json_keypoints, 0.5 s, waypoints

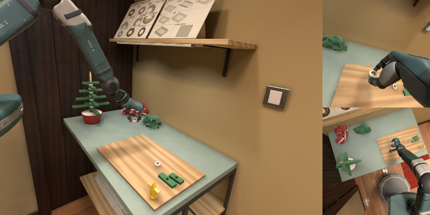R 600 165 177, 4 29 -96, 99 -12 0, 11, tips 15 30 124, 16 67 126, 7 45 63. Base. Camera 413 -659 520, 35 88 -30, 93 -35 8
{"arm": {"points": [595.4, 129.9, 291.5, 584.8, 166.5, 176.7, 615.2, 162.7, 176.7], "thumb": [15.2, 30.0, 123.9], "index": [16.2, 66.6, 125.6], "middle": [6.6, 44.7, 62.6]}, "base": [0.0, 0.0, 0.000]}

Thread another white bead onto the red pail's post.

{"arm": {"points": [553.0, 237.0, 350.2, 539.9, 271.2, 235.5, 559.8, 272.9, 235.5], "thumb": [16.3, 40.2, 121.0], "index": [17.4, 55.5, 122.9], "middle": [6.6, 44.8, 62.6]}, "base": [0.0, 0.1, 0.000]}
